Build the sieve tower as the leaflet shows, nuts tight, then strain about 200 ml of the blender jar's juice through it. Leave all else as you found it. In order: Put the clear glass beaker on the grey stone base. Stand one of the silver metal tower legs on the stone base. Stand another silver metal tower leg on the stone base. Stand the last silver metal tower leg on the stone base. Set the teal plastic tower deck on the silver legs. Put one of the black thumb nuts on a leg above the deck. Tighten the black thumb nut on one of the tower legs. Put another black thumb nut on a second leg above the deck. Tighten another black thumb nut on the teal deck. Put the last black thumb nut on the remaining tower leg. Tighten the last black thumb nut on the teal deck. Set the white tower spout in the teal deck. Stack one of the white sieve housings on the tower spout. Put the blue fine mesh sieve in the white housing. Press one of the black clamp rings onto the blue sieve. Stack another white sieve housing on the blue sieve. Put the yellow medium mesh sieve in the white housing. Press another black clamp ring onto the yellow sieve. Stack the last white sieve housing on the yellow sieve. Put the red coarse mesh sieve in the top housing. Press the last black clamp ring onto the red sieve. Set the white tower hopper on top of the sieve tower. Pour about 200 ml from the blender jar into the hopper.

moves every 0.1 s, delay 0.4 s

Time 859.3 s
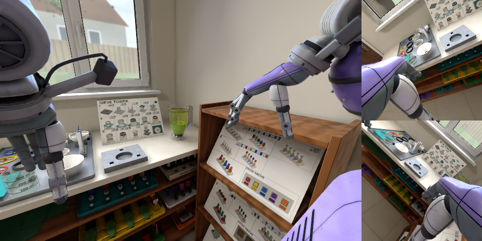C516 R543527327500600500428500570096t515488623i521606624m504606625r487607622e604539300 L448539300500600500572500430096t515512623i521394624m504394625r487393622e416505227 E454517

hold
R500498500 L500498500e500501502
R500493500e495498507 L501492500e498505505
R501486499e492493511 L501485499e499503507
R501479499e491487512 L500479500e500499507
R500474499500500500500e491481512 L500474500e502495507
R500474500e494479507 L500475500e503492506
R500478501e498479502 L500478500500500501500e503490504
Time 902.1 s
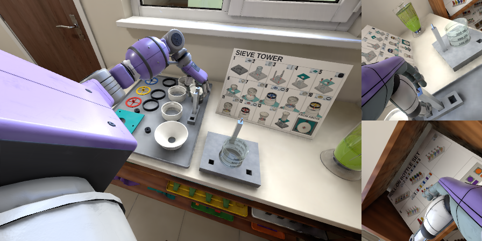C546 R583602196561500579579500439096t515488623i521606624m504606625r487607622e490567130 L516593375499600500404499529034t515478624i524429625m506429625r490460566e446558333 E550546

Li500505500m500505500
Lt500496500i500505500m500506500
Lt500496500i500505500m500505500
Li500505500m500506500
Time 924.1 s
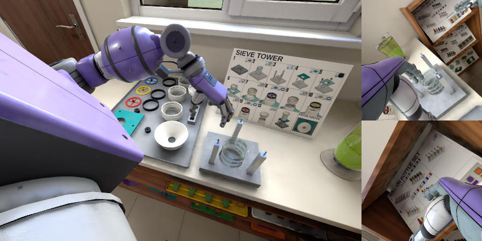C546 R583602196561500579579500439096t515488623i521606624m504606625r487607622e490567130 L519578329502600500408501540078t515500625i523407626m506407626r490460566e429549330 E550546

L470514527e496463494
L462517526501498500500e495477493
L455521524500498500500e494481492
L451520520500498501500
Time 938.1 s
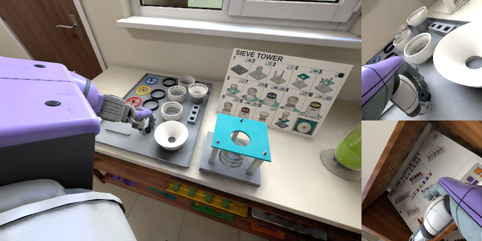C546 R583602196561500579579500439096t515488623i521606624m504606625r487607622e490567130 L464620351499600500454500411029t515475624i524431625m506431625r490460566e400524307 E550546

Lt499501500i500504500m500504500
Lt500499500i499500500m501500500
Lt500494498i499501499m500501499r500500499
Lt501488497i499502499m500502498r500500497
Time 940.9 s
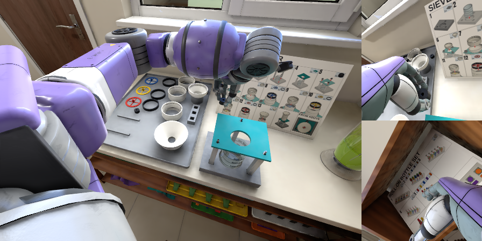C546 R583602196561500579579500439096t515488623i521606624m504606625r487607622e490567130 L540577346500600500524500403019t515471624i524437625m506436625r490458556e470535340 E550546

hold
L500501499
hold
hold
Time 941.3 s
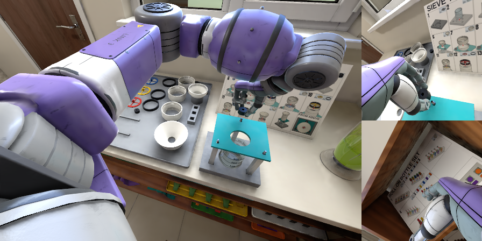C546 R583602196561500579579500439096t515488623i521606624m504606625r487607622e490567130 L551577333500600500537500407019t515471624i524437625m506436625r490458556e489524336 E550546

L501507499e502497499
L502513499e504495498
L501512499e504496498
L500508500e501494499
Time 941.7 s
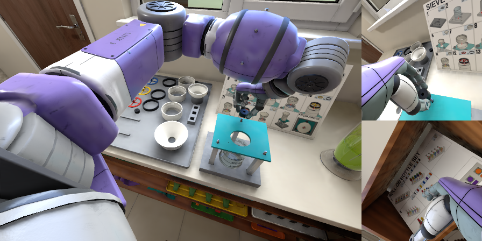C546 R583602196561500579579500439096t515488623i521606624m504606625r487607622e490567130 L551577333500600500537500407019t515471624i524437625m506436625r490458556e491523336 E550546

L500507500e501495499
L500507500e502498499
Le502499499
hold
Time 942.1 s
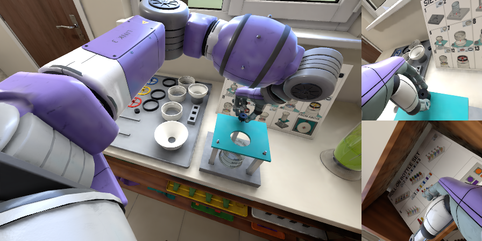C546 R583602196561500579579500439096t515488623i521606624m504606625r487607622e490567130 L551582332500600500537500407019t515471624i524437625m506436625r490458556e492522335 E550546

hold
hold
Re499500500 L500502500500522500500e486487503
L500502500500545500500
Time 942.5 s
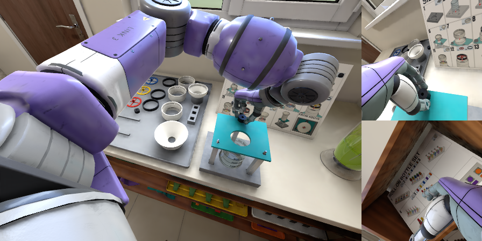C546 R583602196561500579579500439096t515488623i521606624m504606625r487607622e490567130 L551583332500600500537500407019t515471624i524437625m506436625r490458556e492520335 E550546

L499502500499555500500
L499502500499556500500i499505499r500499499
L499502500500557500500
L499502500500556500500e448505504
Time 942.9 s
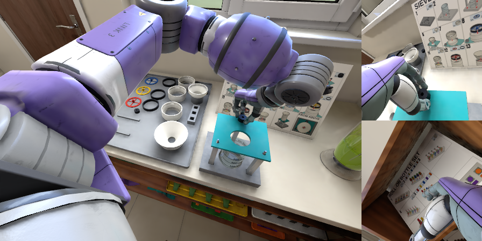C546 R583602196561500579579500439096t515488623i521606624m504606625r487607622e490567130 L552584332500600500516500401019t516471624i524437625m506437625r490458556e490518335 E550546

L499502500500553499500
L499502500500551499500
L499502500500546500500
Re500500500 L500502501499541500500e489500499
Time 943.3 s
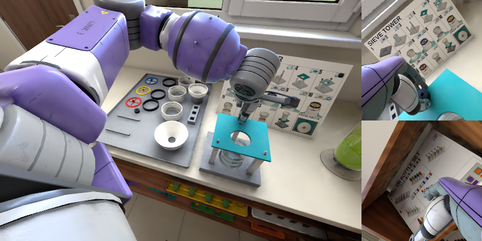C546 R583602196561500579579500439096t515488623i521606624m504606625r487607622e490567130 L552584332499600500439499420019t516471624i524437625m506437625r490457555e470518340 E550546

L500502501499538499500
L500502501500538499500
L500502501500537499500e509507503
L500502501500539500500
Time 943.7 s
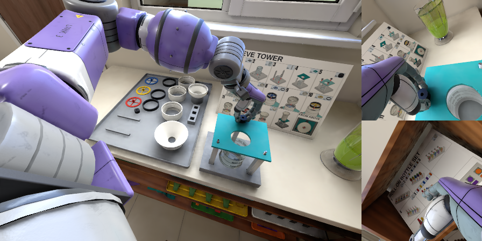C546 R583602196561500579579500439096t515488623i521606624m504606625r487607622e490567130 L551584332499600500402499479019t516471624i524437625m506437625r490457555e456520339 E550546

L500502501500544500500
L501502500499550500500e536512502
L501502500499553500500
L500502499500555500500
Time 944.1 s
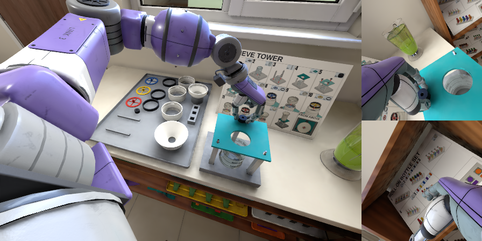C546 R583602196561500579579500439096t515488623i521606624m504606625r487607622e490567130 L551584332500600500406500533019t516471624i524437625m506437625r490457555e456522340 E550546

L500502499500557500500e555507492
L500502499500557500500
L500502500500557500500t498491498i499506498m501503499e553500484
L500502500500555501500
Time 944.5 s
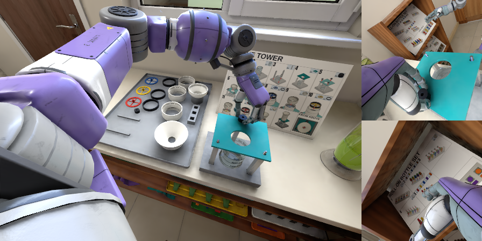C546 R583602196561500579579500439096t515488623i521606624m504606625r487607622e490567130 L551584332500600500452500587019t516471624i524437625m506437625r490457555e470526340 E550546

L501501500500540501500
L501501499500518501500
hold
hold
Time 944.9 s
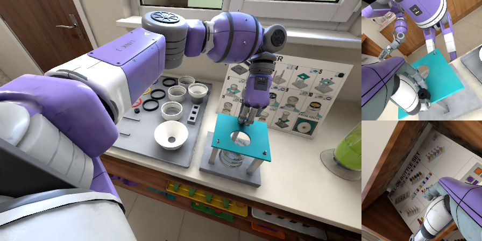C546 R583602196561500579579500439096t515488623i521606624m504606625r487607622e490567130 L551584332501600500541500591019t515471624i524437625m506437625r490457555e496528334 E550546

Lt500491498i499504499
L500502500500496500500t500496499i500502499m500501499
L499502500500477500500t500501500i500499500m500499500e484500508
L499502501500456500500
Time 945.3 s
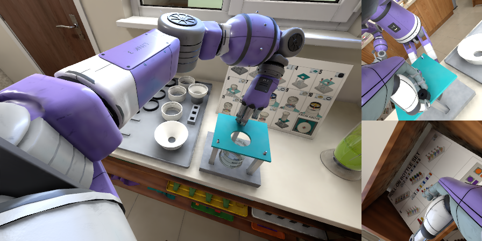C546 R583602196561500579579500439096t515488623i521606624m504606625r487607622e490567130 L552584332500600500554500584019t515471624i524438625m507437625r490457555e500528332 E550546

L499501501500446500500t501502500i500498500m500498500e454500517
L499500501499444500500t501502500i500498500m500498500
L500499500499445499500i500497500m500498500e445495511
L500499500499445499500
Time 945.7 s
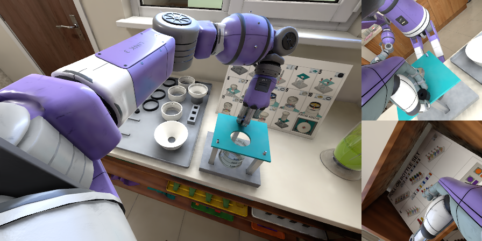C546 R583602196561500579579500439096t515488623i521606624m504606625r487607622e490567130 L551584332500600501534499594022t514473624i524437625m507435625r490457555e497528334 E550546

L500499500500444499500i500498500m500499500r500501502
L499499500500446499500i500498500m500499500r500501505e456486500
L499498500499451499500r500501505
L500499500499458499500r500501505e480482496
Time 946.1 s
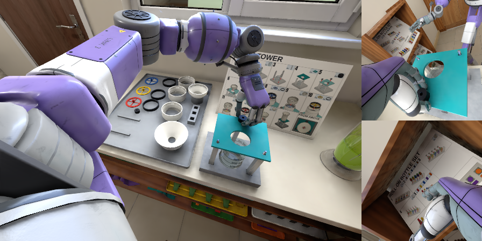C546 R583602196561500579579500439096t515488623i521606624m504606625r487607622e490567130 L552585332500600501455499589026t515475624i524434625m507433625r490457555e476528340 E550546

L500500500500462500500r500501505
L500500499500464500500r500501504
L500499499500464499500m500499500r500501503e497498499
L500499500500464500500
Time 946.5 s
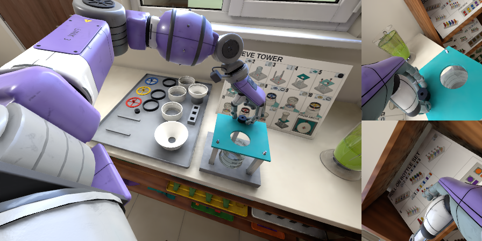C546 R583602196561500579579500439096t515488623i521606624m504606625r487607622e490567130 L551585333499600500404499528028t515475624i524432625m507432625r490458561e457520340 E550546

L500500501500459500500r500500501
L502499501500454499500r500500501
L502500500500450499500e535495500
L501500500500448500500
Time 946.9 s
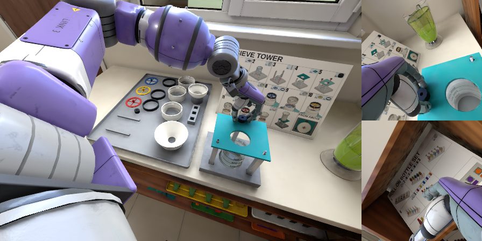C546 R583602196561500579579500439096t515488623i521606624m504606625r487607622e490567130 L551584332499600500402499483028t515475624i524432625m507431625r490460565e455517339 E550546

L500500500500444501500e552492495
L500500501500445501500
L500500500501445501500e551498489
L500501500500445501500
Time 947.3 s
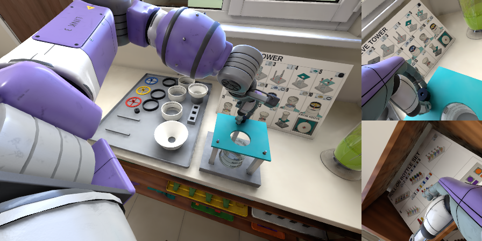C546 R583602196561500579579500439096t515488623i521606624m504606625r487607622e490567130 L551584332500600499435500424029t515475624i524432625m507431625r490460566e463516339 E550546

L500500499500459501500
L500500499500480501500
hold
hold
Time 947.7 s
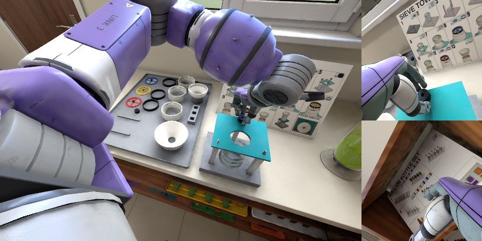C546 R583602196561500579579500439096t515488623i521606624m504606625r487607622e490567130 L551584333501600500510500401029t515475624i524432625m507431625r490460566e484515336 E550546

Li500499500
L500501500500501500500t500495500i500504500m500504500
L500501500500502500500i500504500
Lm500504500
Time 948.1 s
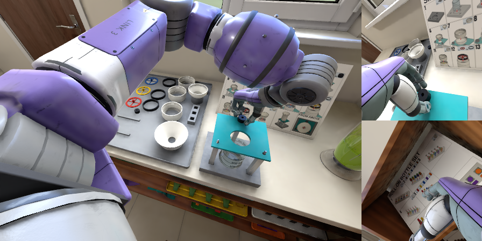C546 R583602196561500579579500439096t515488623i521606624m504606625r487607622e490567130 L551584333500600500537500407029t515475624i524432625m507431625r490460566e493516334 E550546

L500500500500502500500t500501500i500504500m500504500
Lm500499500
L500500500500505500500t500499500i500499500m499500500
L500500500500523500500t501493499i499500500m500501500r500500499e483495505
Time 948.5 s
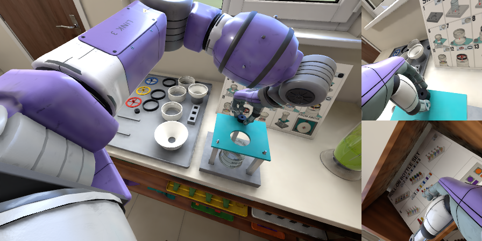C546 R583602196561500579579500439096t515488623i521606624m504606625r487607622e490567130 L551584333500600500536500407023t515472624i524435625m507434625r490460566e493517334 E550546

L500500500500543500500t501489498i499502499m500504499r500500497
L499500500500553500500t500493498e455496511
L499500500499556500500t499493498i500504499r500500497
L500500500499554500500t499493498m500504498r500500497
